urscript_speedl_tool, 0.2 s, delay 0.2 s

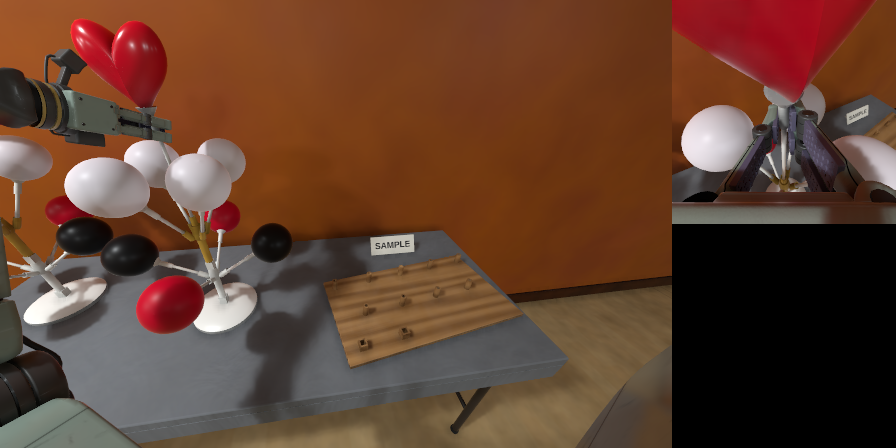R -369 76 500, 29 34 90, 95 2 -32, 8. Base. Camera 639, 0 52 85, 100 0 0

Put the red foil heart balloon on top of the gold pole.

speedl(in_tool([0.000, 0.000, 0.000, 0.00, 0.00, 0.00]), a=5)
rq_move(165)
set_base([0.000, 0.000, 0.00])
